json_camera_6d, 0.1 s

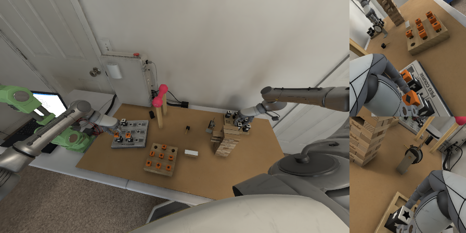R 445 53 794, 0 67 75, -98 -15 13, 17, tips 15 27 134, 16 75 135, 7 47 80, -11 43 71. L -353 108 708, 0 67 74, -100 4 -4, 10, tips 16 -32 134, 16 -68 135, 7 -49 68, -11 -47 60. Base. Head -18 48. Camera 697, 0 -67 -74
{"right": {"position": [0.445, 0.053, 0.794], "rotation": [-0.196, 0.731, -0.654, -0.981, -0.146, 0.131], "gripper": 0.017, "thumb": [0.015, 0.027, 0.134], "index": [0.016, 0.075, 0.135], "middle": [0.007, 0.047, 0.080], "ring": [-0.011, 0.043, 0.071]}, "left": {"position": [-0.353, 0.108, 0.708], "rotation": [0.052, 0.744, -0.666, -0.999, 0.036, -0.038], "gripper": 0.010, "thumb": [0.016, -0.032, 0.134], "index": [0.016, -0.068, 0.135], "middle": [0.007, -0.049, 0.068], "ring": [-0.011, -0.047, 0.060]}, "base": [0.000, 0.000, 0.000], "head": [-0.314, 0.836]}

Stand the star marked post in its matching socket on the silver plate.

{"right": {"position": [0.444, 0.053, 0.794], "rotation": [-0.196, 0.731, -0.654, -0.981, -0.146, 0.131], "gripper": 0.017, "thumb": [0.015, 0.028, 0.134], "index": [0.016, 0.073, 0.135], "middle": [0.007, 0.047, 0.080], "ring": [-0.011, 0.043, 0.071]}, "left": {"position": [-0.353, 0.113, 0.714], "rotation": [0.052, 0.745, -0.664, -0.999, 0.034, -0.039], "gripper": 0.000, "thumb": [0.015, -0.050, 0.129], "index": [0.019, -0.050, 0.129], "middle": [0.007, -0.049, 0.068], "ring": [-0.011, -0.047, 0.060]}, "base": [0.000, 0.000, 0.000], "head": [-0.314, 0.836]}
